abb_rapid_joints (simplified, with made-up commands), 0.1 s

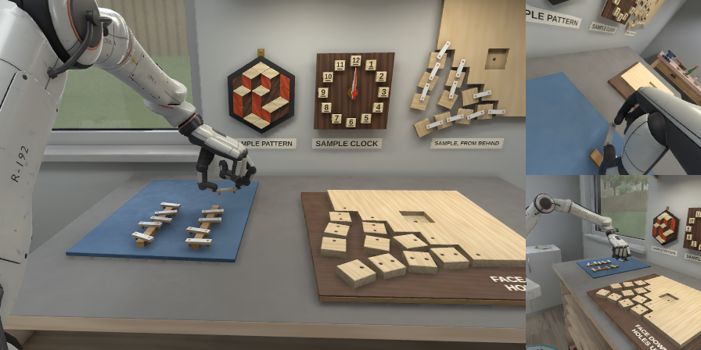R joints 19 35 76 -62 77 72, 668 -336 68, 1 0 -100, -11 -99 0, 28, tips 23 32 157, 23 101 157, 9 62 94, -14 58 84, -31 58 76. Torso joints 524. Base. Camera -145 -185 389, 90 -28 -32, -30 -95 -1
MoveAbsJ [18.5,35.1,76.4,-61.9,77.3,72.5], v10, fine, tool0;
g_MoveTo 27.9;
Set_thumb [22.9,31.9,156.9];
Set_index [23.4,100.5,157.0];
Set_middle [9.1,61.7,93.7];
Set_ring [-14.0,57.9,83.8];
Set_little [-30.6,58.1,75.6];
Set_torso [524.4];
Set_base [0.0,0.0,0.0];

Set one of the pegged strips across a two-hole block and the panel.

MoveAbsJ [24.3,31.1,82.3,-58.7,65.2,67.0], v400, fine, tool0;
g_MoveTo 13.1;
Set_thumb [23.9,38.0,154.9];
Set_index [24.1,96.1,155.4];
Set_middle [9.1,62.8,90.7];
Set_ring [-14.5,58.9,80.9];
Set_little [-30.4,58.7,73.6];
Set_base [-0.1,0.0,0.0];
